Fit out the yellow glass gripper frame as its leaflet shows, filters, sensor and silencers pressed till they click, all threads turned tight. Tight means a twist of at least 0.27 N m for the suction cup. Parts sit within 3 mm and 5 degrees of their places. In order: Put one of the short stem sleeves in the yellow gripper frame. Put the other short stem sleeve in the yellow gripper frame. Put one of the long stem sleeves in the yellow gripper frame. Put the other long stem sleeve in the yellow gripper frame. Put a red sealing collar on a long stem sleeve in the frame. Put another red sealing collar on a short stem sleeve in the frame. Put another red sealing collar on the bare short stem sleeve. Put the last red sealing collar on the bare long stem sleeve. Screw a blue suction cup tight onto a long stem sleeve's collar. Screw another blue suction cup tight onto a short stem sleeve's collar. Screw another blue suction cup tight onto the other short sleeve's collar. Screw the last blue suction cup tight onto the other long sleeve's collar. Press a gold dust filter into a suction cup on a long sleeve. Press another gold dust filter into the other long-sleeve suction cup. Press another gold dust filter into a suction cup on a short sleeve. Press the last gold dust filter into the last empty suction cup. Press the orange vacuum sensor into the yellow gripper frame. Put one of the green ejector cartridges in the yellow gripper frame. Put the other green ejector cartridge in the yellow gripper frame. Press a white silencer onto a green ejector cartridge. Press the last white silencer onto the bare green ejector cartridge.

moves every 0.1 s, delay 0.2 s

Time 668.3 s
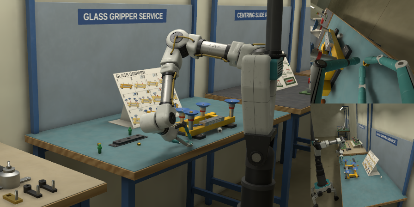C511 R540637744559545567470589466011t500488699i511506699m489506699e527529740

hold
R503491500496501503500
R506484501490502506500t500497500i503502500m497502500e524478533
R509481504480503511500t500491500i508505500m492504500
R512484506472504515500t500486500i512507500m488507500
R513486507467505517500t500487500i511507500m489507500
R514489507465506518500
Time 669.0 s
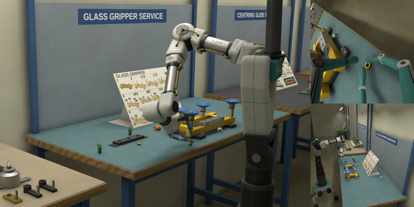C511 R542633744556560558462580454023t500482699i516509699m485509699e534522749

R514490506465506518500i503502500m497502500
R513492506466506518500
R513493505469505516500e611525549
R512494505474504513500e601538537
R509496503483503508500e567534521
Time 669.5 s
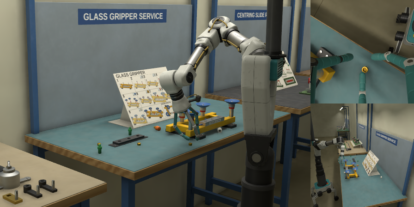C511 R547631745537592514441535428044t500471699i525515699m476515699e576514780

Re534518509
R501498499
hold
hold
R501499499
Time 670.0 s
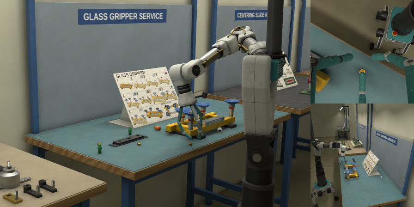C511 R549631745528596494436514425044t500471699i525515699m476515699e602524789

R501503500e504508502
R501510501e504515503
R501515501e505519504
R501514500e503517503
R497509500e501516502
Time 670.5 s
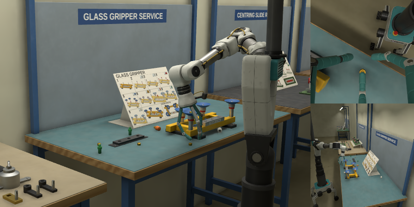C511 R549633745528596494436515425044t500471699i525515699m476515699e602526789

R491504500e496510501
R486502501e492507500
R482500502m496502501e489501499
R482500502m495503501
R481499502m495503501
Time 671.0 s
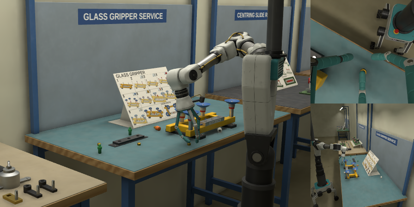C511 R546636746528596494436515425041t500471699i525515699m479512698e601531790

R482499502m494503502
R482499502
R482499502
R482499502m501499499
R482499502m502499499
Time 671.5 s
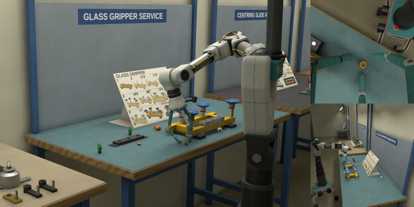C511 R538636748528596494436515425046t500471699i525515699m472516700e594531789

R482499502m502499499
R482499502
R482499503
R482498502m501500500e487498496
R482498502e485497495
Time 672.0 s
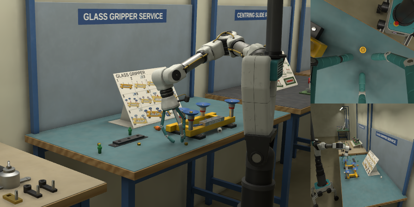C511 R529636749529596494436515425045t500471699i525515699m474515699e587531787

R485499501
hold
R497499499
hold
hold
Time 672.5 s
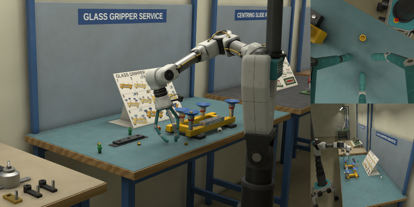C511 R523636751529596494436515425044t500471699i525515699m475515699e581530785

hold
R507494498
R514489497
R523488495500500501500
R529491493501499502500
R533495492501499503500
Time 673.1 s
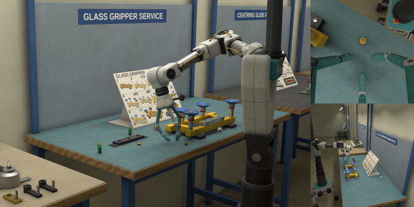C511 R526634750528596494436514425044t500471699i525515699m475515699e583529786

R534497492501500503500
R531498492
R525499494500500502500
R516499495
hold
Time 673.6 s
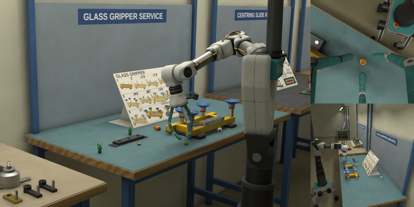C511 R539633747524597495435513425044t500471699i525515699m475515699e597530789

hold
hold
R503502498e502500500
R505505498500500499500e501501500
R506506497e501503500
R505506497e504502501
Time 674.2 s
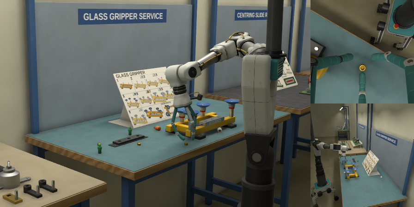C511 R542633747523597495435512425044t500471699i525515699m475515699e601531790

R503505498e504504501
R501504499e503508501
R498502499e504509502
R497501499e501509501
R496501500m498501501
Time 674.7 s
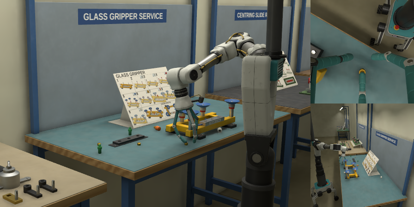C511 R543636746524597495436512425044t500471699i525515699m476514699e601532790

R495501500
R495502500
R495502500m495503502
R496503500m495503502
R496503499m494504502
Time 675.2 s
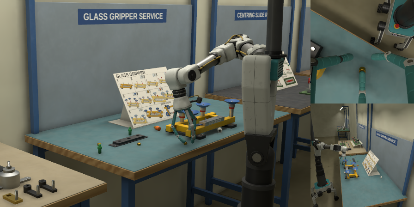C511 R541636747524597495435512425042t500471699i525515699m478513698e600534790

R496503499
R496503499m492505503
R495502500m490507503
R494501499m488508504
R492498497m486509504
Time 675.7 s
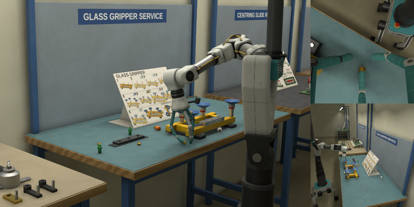C511 R539637747524597495435512425040t500471699i525515699m480511698e598534790

R490495495m491506502
R490491493m502499499
R491490493m506497498
R494493494m506496498
hold
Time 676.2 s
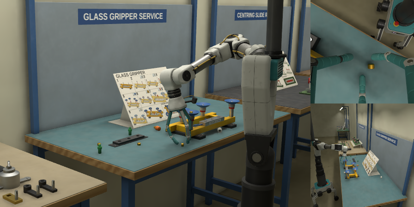C511 R536636746524597495436512425049t500471699i525515699m469518701e594534789

R499498498
hold
hold
hold
hold
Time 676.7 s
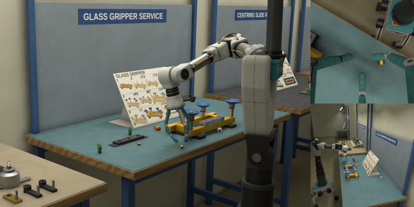C511 R534635745524597495436512425045t500471699i525515699m475515699e593533789

hold
hold
hold
hold
hold
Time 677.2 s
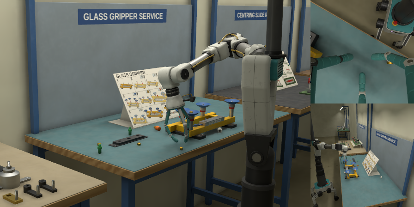C511 R534635745524597495436512425045t500471699i525515699m475515699e593533789

hold
hold
hold
hold
hold
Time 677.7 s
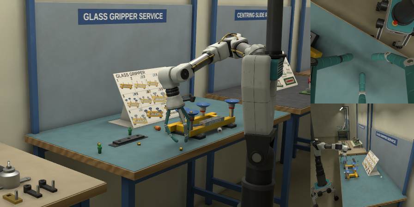C511 R534635745524597495436512425045t500471699i525515699m475515699e593533789

R501493496500498500500
R501488493499494501500t500503500i498499500m502499500
R501488488497489502500t500505500i496498500m504498500
R501492485496484503500
R501497485496481503500t500501500i500499500m500500501
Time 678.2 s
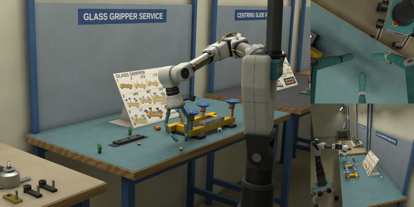C511 R534633744524597496437512423044t500472699i524514699m475514699e593532789

R501499486496479503500t500506498i493496498m507496498
R501500486496479503500t500501500i499499500m502499500e498499499
R501500487496479503500t500504499i495497499m505497498
R501500488496479503500t500497501i503501501m498501501
R501500488496479503500i502501501
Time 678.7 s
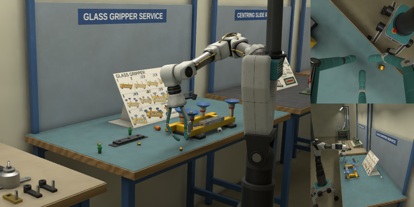C511 R534632739521598496460505408028t500479698i518510698m482511698e592532789

R501500488496479503500
R501501488497479503500
R501501488497479503500
R501501487497479503500
R501500486497479503500
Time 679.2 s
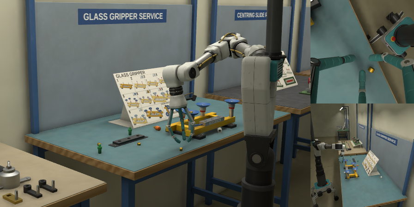C511 R534633734518598496491498400033t500477699i520511699m480511699e591533788

R501500485497480503500e497499499
R501501485497482502500
R501501486498484502500
R501500490
R501499494499495501500
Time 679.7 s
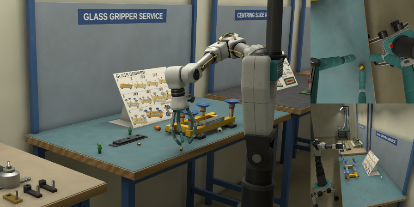C511 R534633729515599497522494403033t500477699i520511699m480511699e589533788

R500499497
hold
R500499499
hold
R503501498501499500500t500504500i496498500m504498500
R506505496501497500500
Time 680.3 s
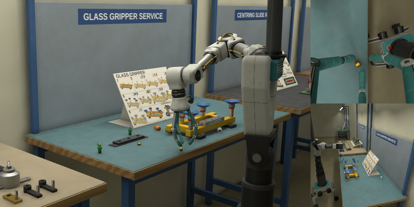C511 R534634726514599497531493405033t500477699i520511699m480511699e588533788

R508508494501496500500t500504500i496498500m504498500
R507511494500497500500t500504500i496498500m504498500
R505511495500498500500t500504500i496498500m504498500
R503511497t500504500i496497500m504498500
R501509498t500504500i496497500m504498500
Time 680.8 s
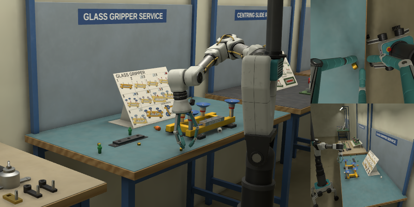C511 R536636725514599498534493406023t500482699i516509699m485509699e587534788

Rt500504500i496497500m504498500
R500501499t500504500i496498500m504498500
R498499499t500504500i496498500m503498500
R496499500t500504500i496498500m503497500
R495497500t500504500i496498500m503497500
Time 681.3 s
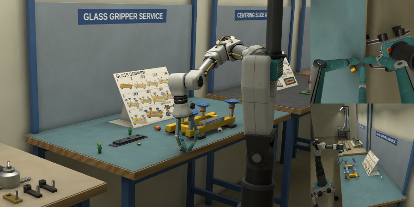C511 R536640725514599498535493407009t500488699i509505699m491506699e586536788

R495496500t500504500i496498500m504498500
R495495499t500504500i496498500m504498500
R494495499t500505500m504498500
R494495500t500513495i483490492m516491492
R494495500t500526487i466480480m533481481
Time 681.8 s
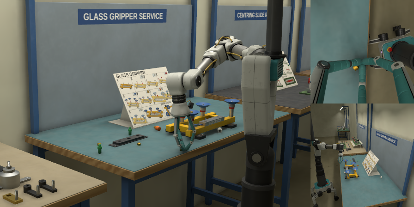C511 R534639725514599498535493407000t500493700i505503700m494503700e585536787

R494495499t500537480i454473468m545474469
R494495499t500535481
R494495499
R494495500t500533483
R495495500
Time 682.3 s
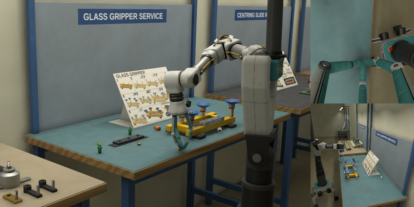C511 R531637726514599498535493407000t500498698i503503700m496503699e583535787

R495495500t500528485i460475473m539476474
R495495499500500501500t500510494i480487487m519488488
R495494499501500504500t500489500i505502497m495502498
R497493499501500507500t500481502i515508500m486508501
R499493499501500509500m486509502
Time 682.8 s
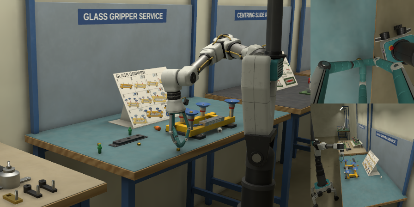C511 R529636726514599498535493407000t500497697i503503700m496503699e582534786

R501494499502500510500m490506502
R501495499501500508500t500498501e517499504
Re512499503
Rt500501500i500499500
hold
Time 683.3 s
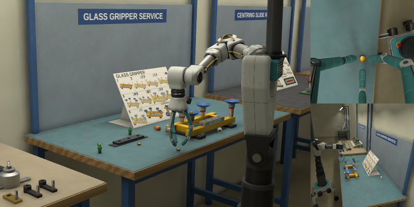C511 R527634726502600500536499407029t500479699i518511700m482511700e588534788

Rt500501500i499499500m501499500
hold
hold
hold
R501506499501501500500
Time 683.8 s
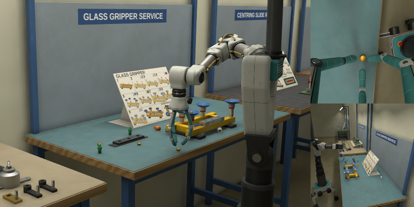C511 R527633727500600500535500406027t500480700i517510699m483510700e589534788

R502513499501503500500
R503518498
R502518499500503501500
R502512499
hold
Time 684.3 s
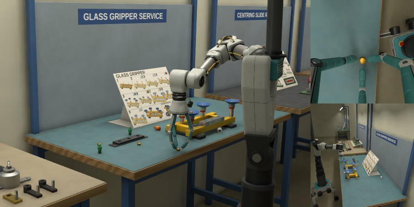C511 R527638726501600500533500406027t500480700i517510699m483510700e588536788

hold
Rt500503500i498499500m502498500
Rt500505500i496498500m504497500
Rt500505500
Rt500505500i496498500m504498500
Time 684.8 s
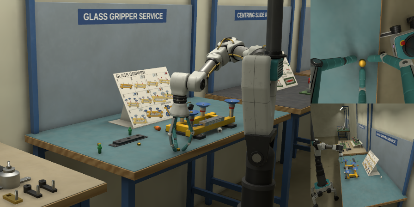C511 R528640727500600500532500405024t500481700i517509699m484509699e588538788

Rt500505500i496498500m504498500
Rt500505500i496498500m504498500
Rt500505500i496498500m504498500
Rt500503498i496497498m504497498
Rt500506497i491495496m509494496
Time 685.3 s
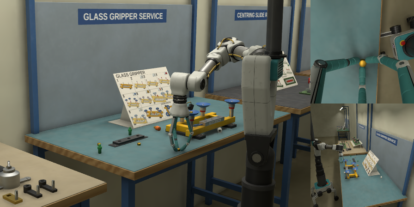C511 R528640727500600500532500405013t500488700i512507700m488507700e588538788

hold
Rm508496497
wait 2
R500491499
R499484503
R495479516500501500500
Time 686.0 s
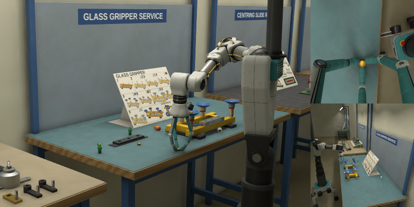C511 R528640727500600500532500405011t500489699i511506699m489506699e588538788

R490481532
R484484547500503500500
R480487556500504500500e523493503
R478489560501504500500
R477489561501504500500
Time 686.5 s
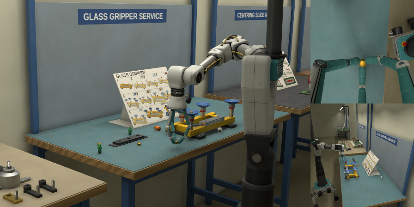C511 R525634736500600500530500405011t500489699i511506699m489506699e595535789

R476490561501504500500
R476489561501505500500
R476489561501505500500
R476489560501505500500e495497499
R477489561501505500500e490496498
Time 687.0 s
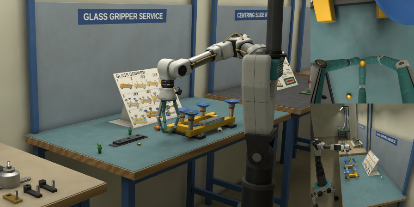C511 R515629763500600500524500403011t500489699i511506699m489506699e599533790

R478488561501506500500e486495497
R480488562501507500500
R483488562501507501500
R487487563501507501500
R492486564501508501500
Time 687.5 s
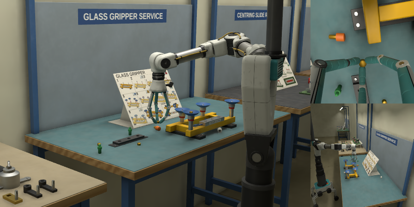C511 R505625791501600500516500401011t500489699i511506699m489506699e595532789

R499485564501509500500e483499496
R507484562501510500500e487499497
R520483558501511500500e499499499
R533482552501512501500e513499503
R546483543501511500500
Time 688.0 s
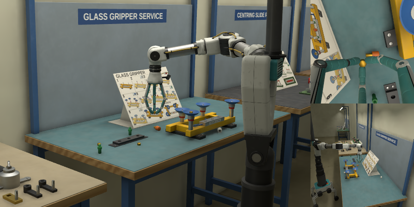C511 R502620819500600499503499400011t500489699i511506699m489506699e588531788

R554483534501511500500
R560485523501510500500
R564486516501509500500
R566487509501508500500
R567487506500507500500
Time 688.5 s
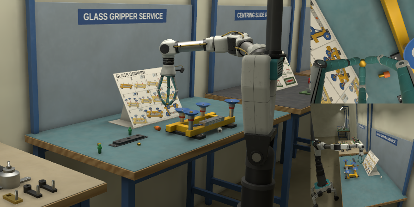C511 R521613838500600500486500401011t500489699i511506699m489506699e602531790

R567488502500506499500
R567489500500506499500
R567489499500506499500
R567489498500506500500
R567489497499505500500
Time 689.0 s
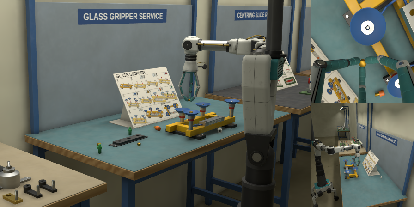C511 R550609841500600501476501403011t500489699i511506699m489506699e629537789

R567489497499505499500e545523483
R567490498499504499500e542525481
R566490498500504499500e538526481
R563491499500504499500e533524481
R559493500500504499500
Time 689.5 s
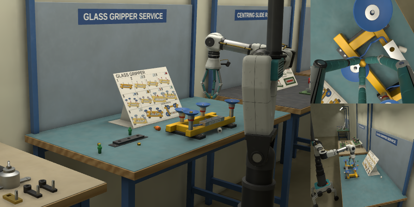C511 R580604840500600501468501405011t500489699i511506699m489506699e652546782

R546500500
R531507499
R517507499
hold
hold
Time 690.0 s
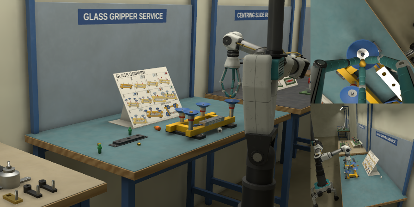C511 R602603840500600501464501407011t500489699i511506699m489506699e664555774

R500499498500501500500
hold
hold
hold
hold
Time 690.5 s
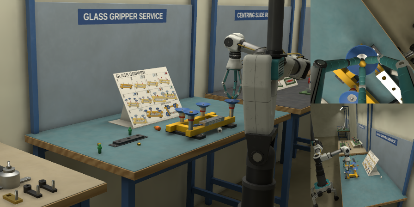C511 R604605840500600501463501407011t500489699i511506699m489506699e665556773

hold
R499498498
hold
hold
R500498498
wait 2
R500502499
R500507499
R500509500t500505499i491497497m509496497
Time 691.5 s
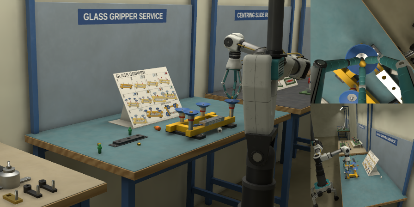C511 R604605840500600501463501407011t500489699i511506699m489506699e665556774

R501508499
R501507499
R500506498
R500504498
hold
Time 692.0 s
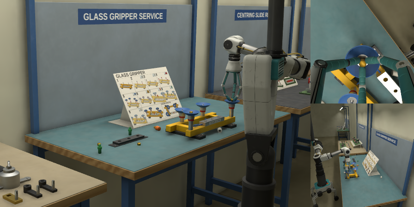C511 R604608840500600501463501407011t500489699i511507699m490506699e665556773

hold
Ri492495497
hold
hold
Rt500503499i496498499m504498499
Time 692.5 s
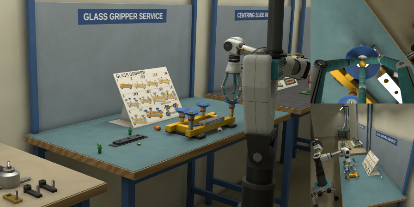C511 R604610840500600501463501407011t500489699i511507699m490506699e665556773

Rt500501500i500501500m500500501
Rt500499500i501501500m499500500
Rt500498500i501501500m499501500
Rt500498500i502501500m498501499
Rt500497500i502502500m498502500
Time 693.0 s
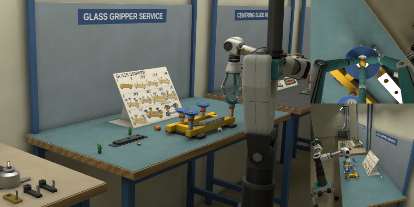C511 R604610840500600501463501407013t500488700i512507699m488507700e665556773

Rt500496500i502501500m498501500
Rm498501500
Ri501500500
hold
R501495498
